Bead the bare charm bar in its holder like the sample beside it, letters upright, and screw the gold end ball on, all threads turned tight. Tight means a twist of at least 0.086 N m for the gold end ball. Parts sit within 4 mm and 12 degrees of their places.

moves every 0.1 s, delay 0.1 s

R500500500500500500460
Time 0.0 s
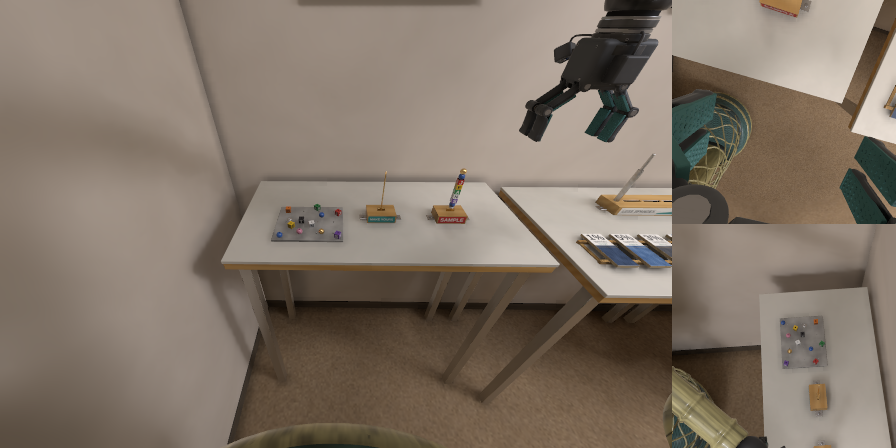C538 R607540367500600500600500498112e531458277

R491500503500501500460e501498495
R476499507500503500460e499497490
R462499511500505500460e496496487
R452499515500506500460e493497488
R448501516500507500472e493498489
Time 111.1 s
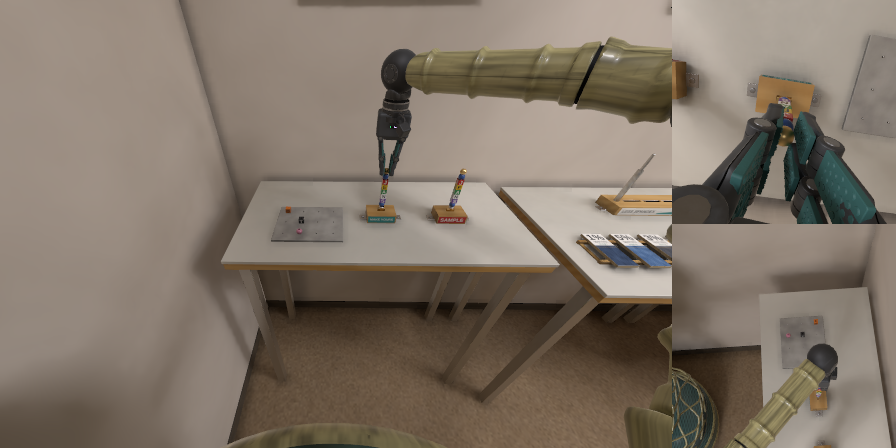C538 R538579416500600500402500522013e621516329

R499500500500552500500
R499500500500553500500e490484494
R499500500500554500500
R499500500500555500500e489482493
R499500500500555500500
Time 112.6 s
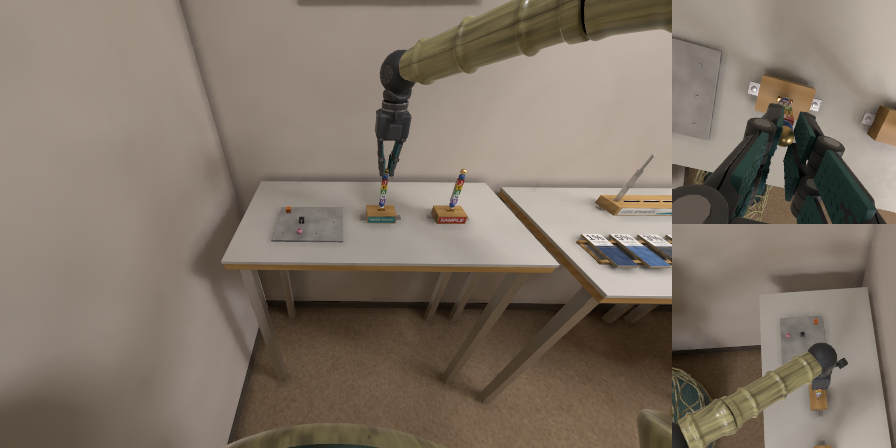C538 R538579416500600500599500486013e596486317

R499502499499556500500
R499502500499556499500e465484492
R499502500500555499500
R499502500500555499500
R499503500500555500500e460489493
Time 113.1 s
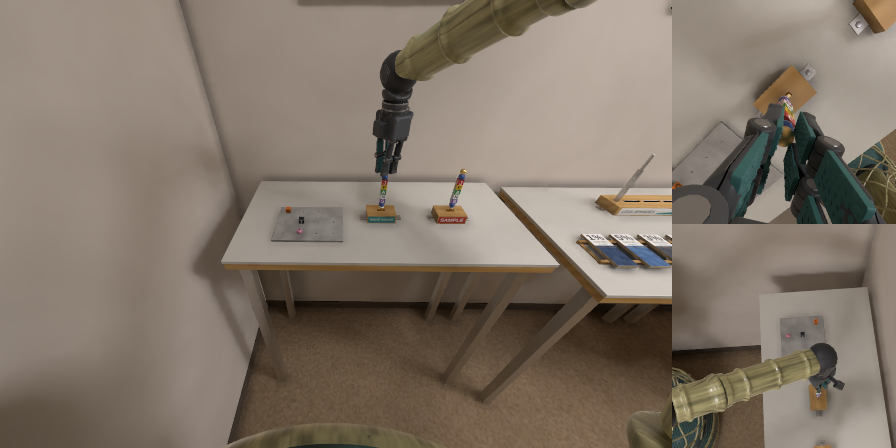C538 R538579416500600500529500404013e573474311

R499503500499555500500
R500503500499555500500e459494495
R499503500499554499500
R499503500500546499500e463498496
R499503500500534499510
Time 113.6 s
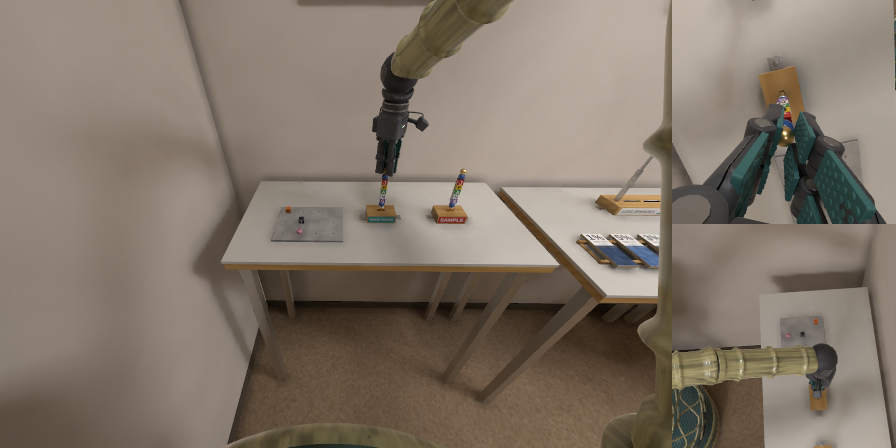C538 R538579416499600500441500420013e555471308

R500503500500520500500
hold
hold
R499499499500498500500
R499500499500481500500
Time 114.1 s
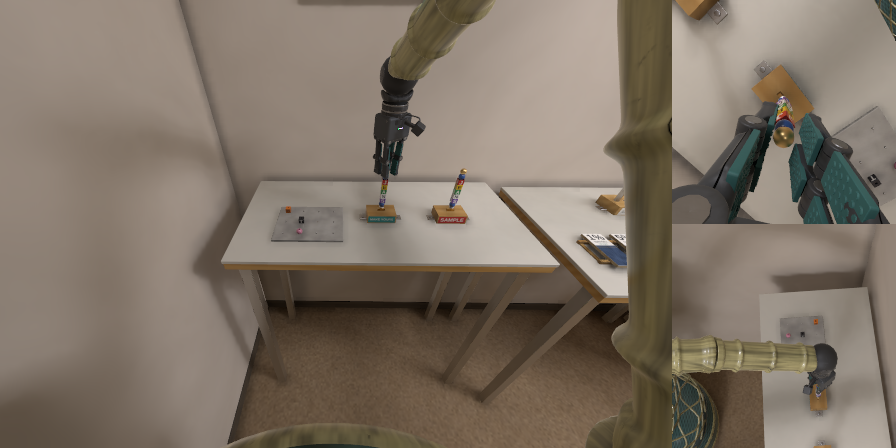C538 R538579416500600500418500443023e548471307

R500500500500459500500e532501504
R501500500500447500500
R501499500500445500500e544506506
R499499500500445500500
R499499500500445500500e543510508
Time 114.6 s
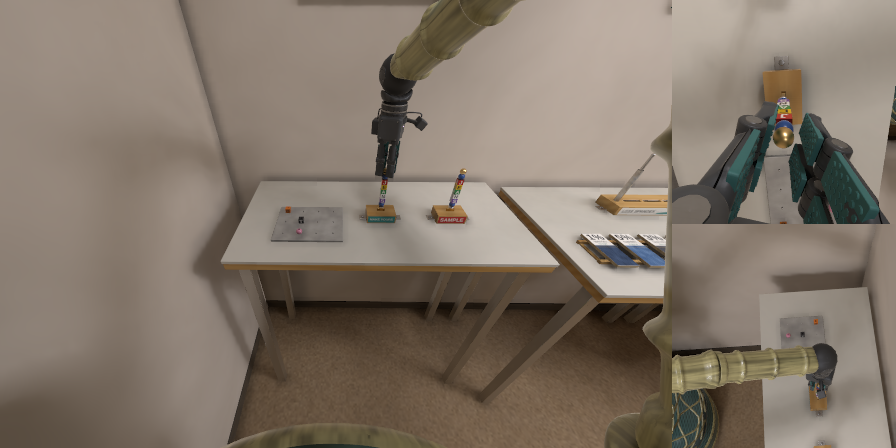C538 R538579416500600500485500401023e568473310

R500499500500446500500
R501499500500446501500
R500500500500445500500e539517509
R500500500500445500500
R500500500500445500500
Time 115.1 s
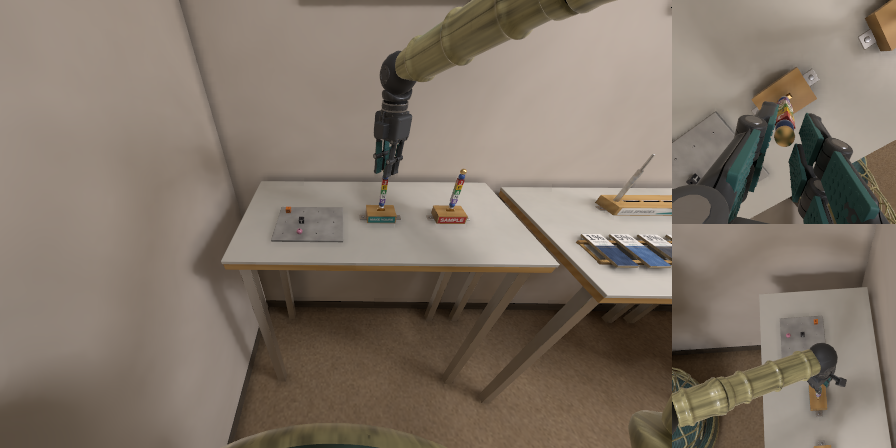C538 R538579416500600500570500428023e585479314

R499499500500445501500e531519509
R499499499500445500500
R501500500500445500500e528522509
R500501500500445500500
R500500500500445500500e524523509
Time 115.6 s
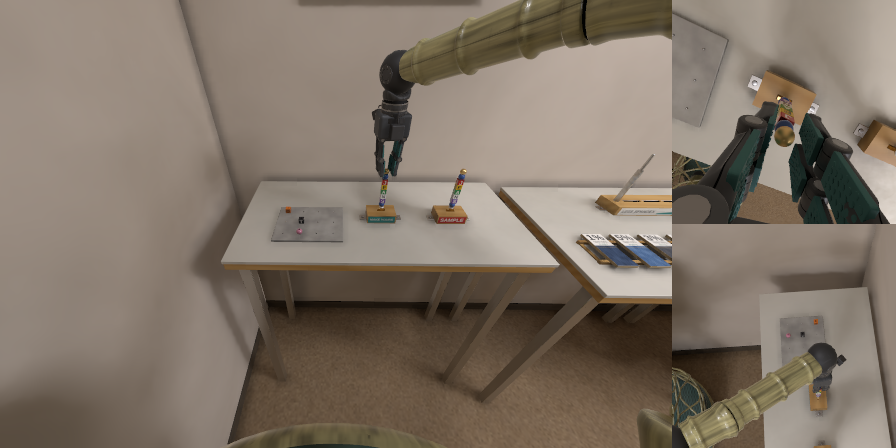C538 R538579416500600500597500523023e601489319

R499499500500445500500
R500500500500445500500
R500500500500444500500e518521508
R499500500500444500500
R500500500500445500500e515521508
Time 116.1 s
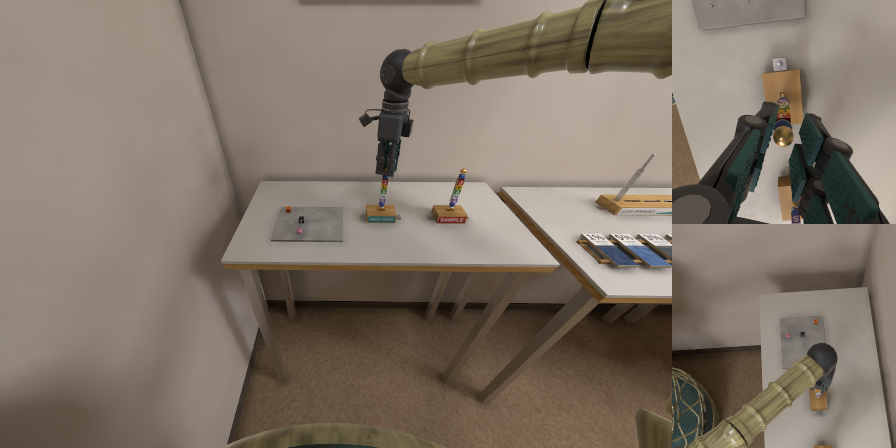C538 R538579416500600500519500598023e613503324

R499500499500445500500
R500500500500445500500e513520507
R500500500500445500500
R500500500500446500500e510518506
R500500499500447500500
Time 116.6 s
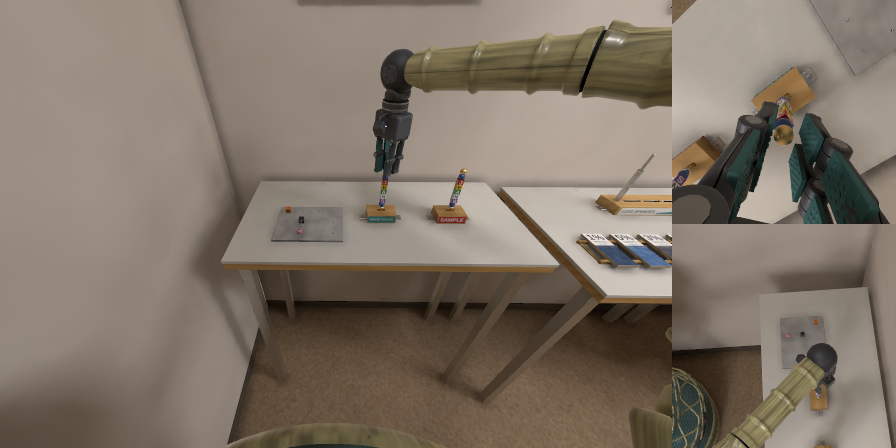C538 R538579416500600500433500574023e618511327

R500500500500455500500
R499499500500466500500e505511504
R499499500500479500500
hold
hold
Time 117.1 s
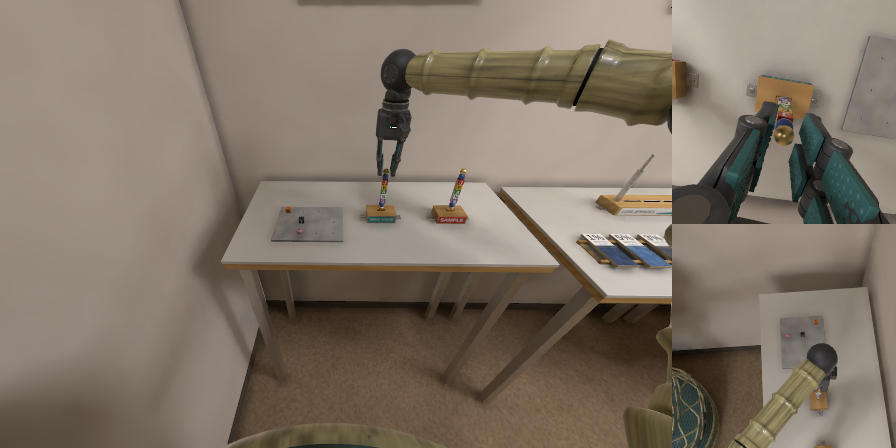C538 R538579416500600500401500511023e621518330

R499500499500500500477
hold
R500500500
hold
hold
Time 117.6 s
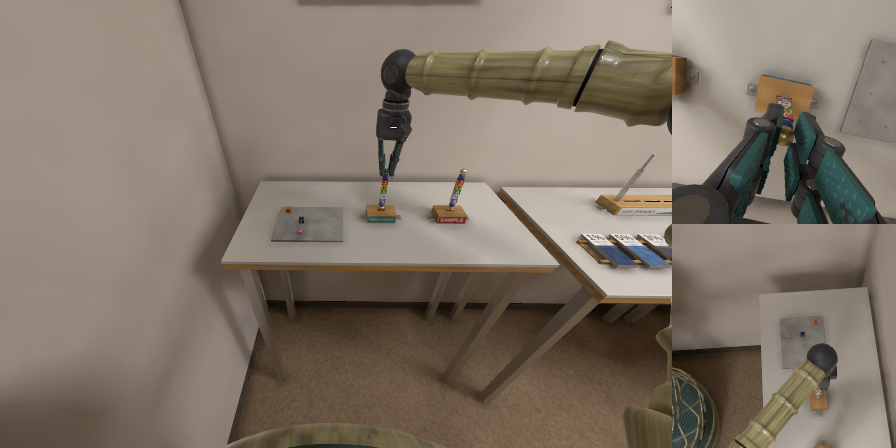C538 R538579416500600500400500509013e621518330

hold
R499500500500522500500
R499500500500544500500e494487495
R499500499500553500500
R499500500500553500500e493484494
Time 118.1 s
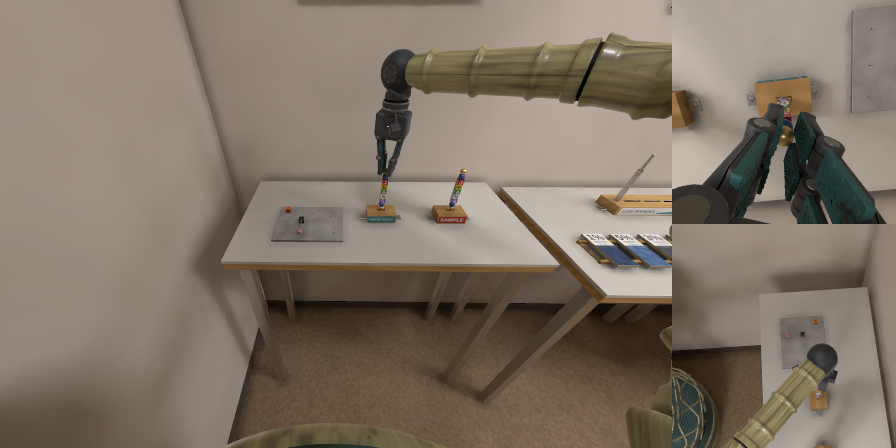C538 R538579416500600500413500549013e620515329

R500500500500553500500
R499500500500553500500e490484495
R499500500500554500500
R499500500500555500500e488482493
R500501500500556500500
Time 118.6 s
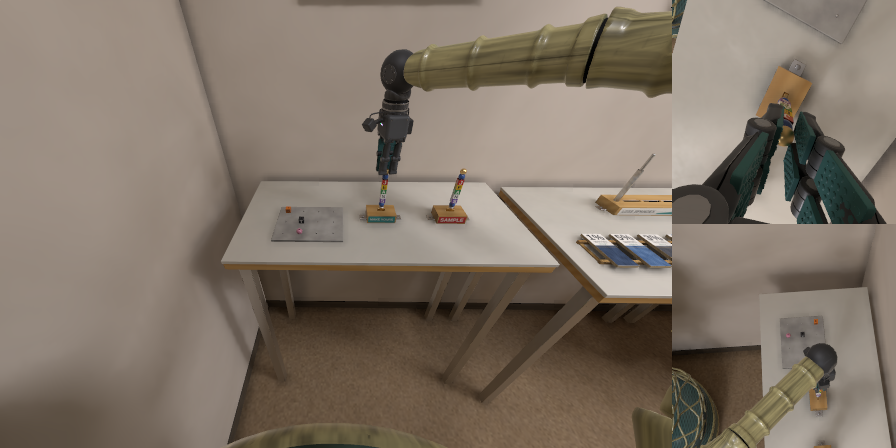C538 R538579416500600500494500600013e615506325

R500501499499555500500
R499501499499555500500e483481493
R499501500500556500500
R499501500500556500500e480480493
R500501500499556500500
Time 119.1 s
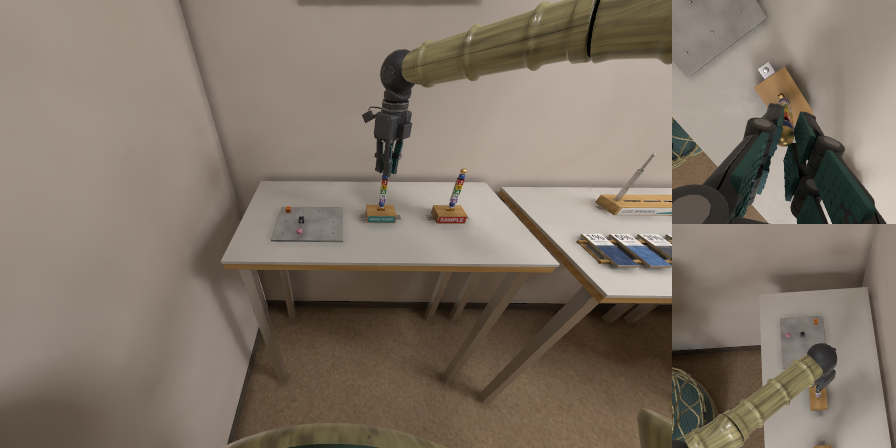C538 R538579416500600500589500546013e605493320

R499501500499555500500e475480492
R499502500500555499500
R499502500500555499500e472481492
R500502500499556500500
R500502500499556500500
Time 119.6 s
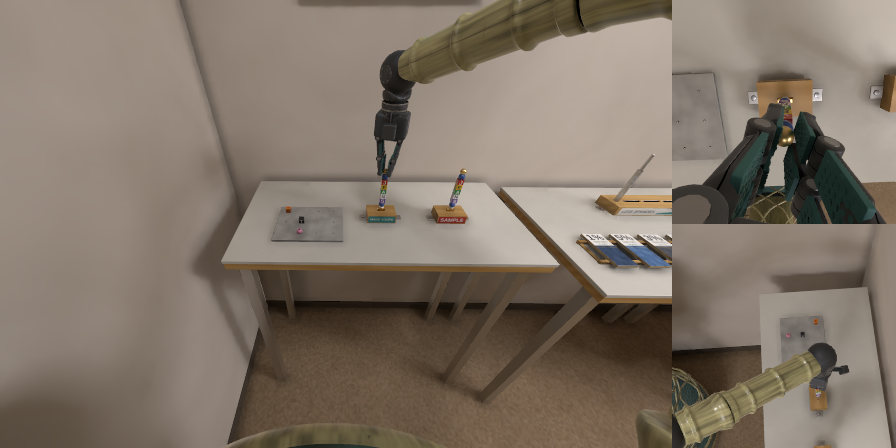C538 R538579416500600500585500447013e590482315

R499502500500555500500e465483492
R498502500500556499500
R499502500499555499500e461487493
R500502500499549500500
R500502500500542500500
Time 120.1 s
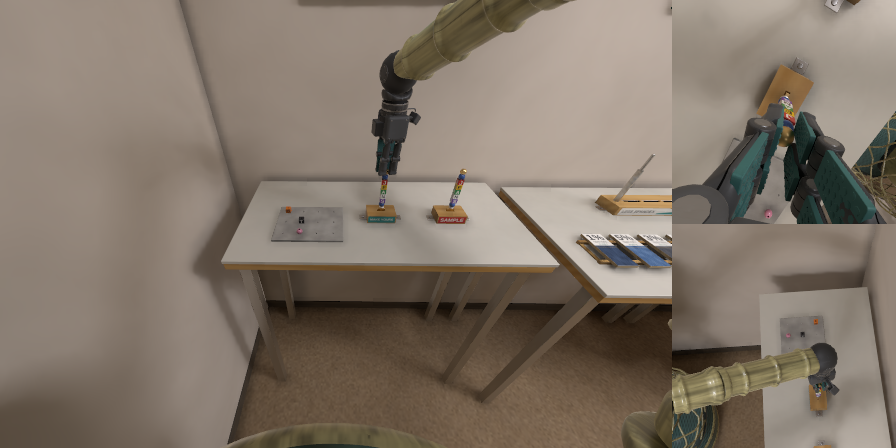C538 R538579416500600500509500400013e575475311

R499502500500533499500e474494496
R499502499500525499500
R499502500500516500500
R499502500500509500500
R499502500500505500500
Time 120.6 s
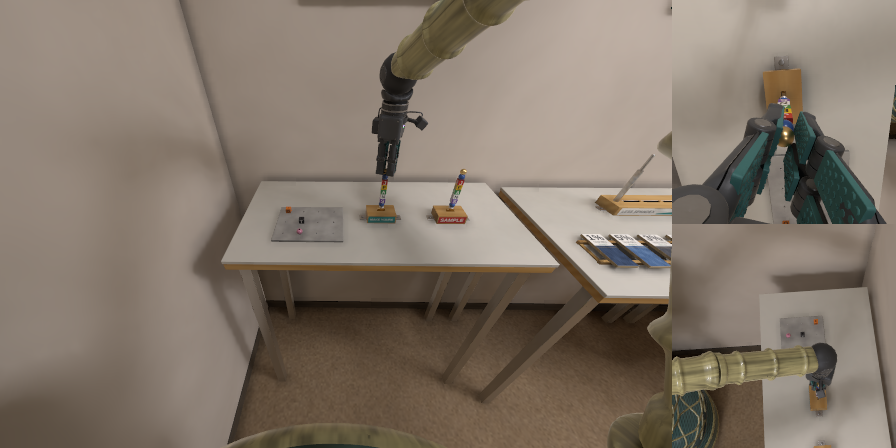C538 R538579416500600500462500408013e563472309

R499502500499503500500
R499502500499503500500
R499502500500504500500
hold
hold
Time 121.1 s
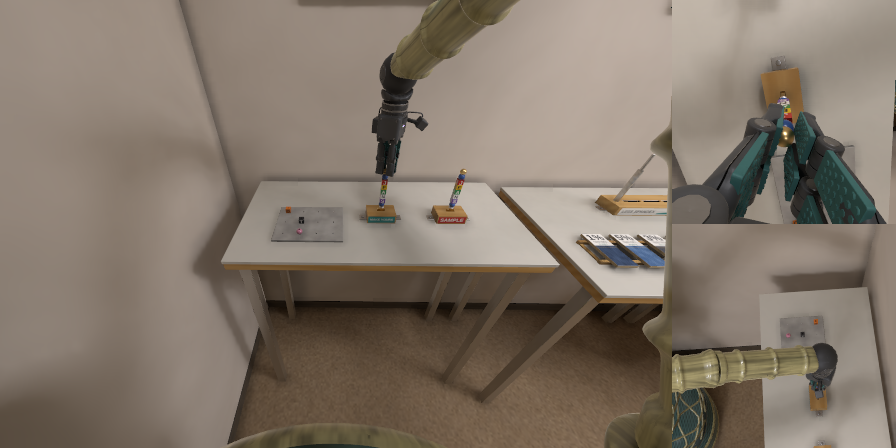C538 R538579416500600500455500411013e561472309

hold
R500500500
hold
hold
hold
R499500500500500500531
